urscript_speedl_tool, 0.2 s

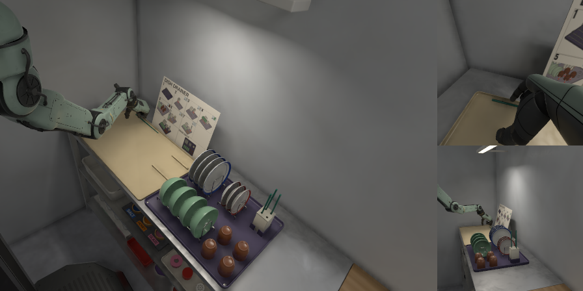R -335 875 1251, -34 91 25, 77 11 63, 48, tips 20 11 149, 20 102 149, 8 53 89, -13 49 79. Base. Camera 1729, 10 63 77, 99 -16 0

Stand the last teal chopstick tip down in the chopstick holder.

speedl(in_tool([-0.048, 0.006, -0.036, 0.00, 0.00, 0.00]), a=5)
rq_move(149)
set_thumb([0.000, 0.000, 0.000])
set_index([0.000, 0.000, 0.000])
set_middle([0.000, 0.000, 0.000])
set_ring([0.000, 0.000, 0.000])
set_base([0.000, 0.000, 0.00])
